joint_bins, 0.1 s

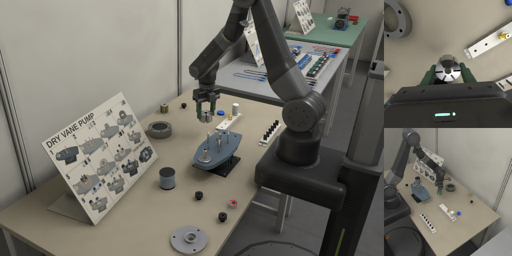R joints 5 40 100 0 40 24, 487 -106 114, 0 0 -100, -48 -88 0, 58. Torso joints 525. Base. Camera -133 1116 799, 43 -76 -48, -87 -50 1

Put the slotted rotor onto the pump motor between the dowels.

119 117 139 130 128 150 107 128 128 128 128
